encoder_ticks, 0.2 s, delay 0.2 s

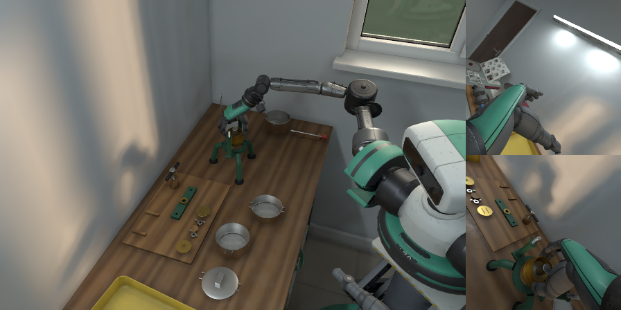R joints 82 133 -76 92 110 -55 -17, 222 -723 171, -6 -2 -100, 90 -44 -4, 51, tips 15 13 124, 24 78 126, 6 79 126, -10 43 56, -22 42 51. L joints 84 46 -28 108 -114 50 -81, 569 102 539, 29 -96 -4, -95 -28 -15, 96, tips 15 12 123, 21 -106 124, 4 -106 125, -13 -107 122, -28 -104 102. Torso joints 190. Base. Camera 833 303 1068, -39 -66 -64, -86 51 0
2982,3564,1183,3096,3295,1421,1860,51,15,13,124,24,78,126,6,79,126,-10,43,56,-22,42,51,3003,2569,1725,3278,753,2615,1122,96,15,12,123,21,-106,124,4,-106,125,-13,-107,122,-28,-104,102,190,0,0,2048

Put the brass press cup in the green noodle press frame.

2984,3566,1174,3102,3293,1430,1861,36,16,33,121,23,69,124,6,68,123,-10,43,56,-22,42,51,3002,2570,1726,3278,754,2615,1122,96,15,12,123,21,-106,124,4,-106,125,-13,-107,122,-28,-104,102,190,0,0,2048
